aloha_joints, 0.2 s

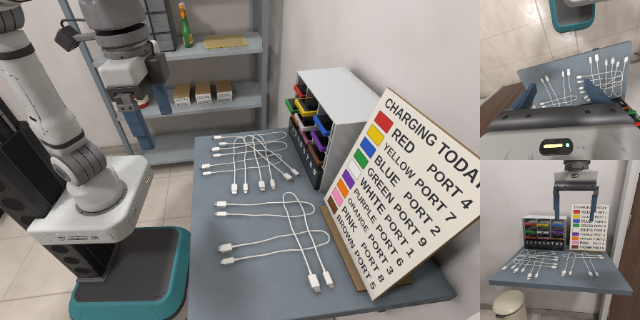R joints 29 -3 90 1 91 -26, 403 -188 277, 5 0 -100, 6 100 0, 96. Torso joints 321. Camera 559 -555 508, -3 75 -66, 100 0 -5
[0.512, -0.059, 1.578, 0.021, 1.580, -0.449, 0.87, 0.321]

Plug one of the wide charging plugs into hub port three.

[0.435, -0.046, 1.644, 0.035, 1.425, -0.278, 0.55, 0.321]
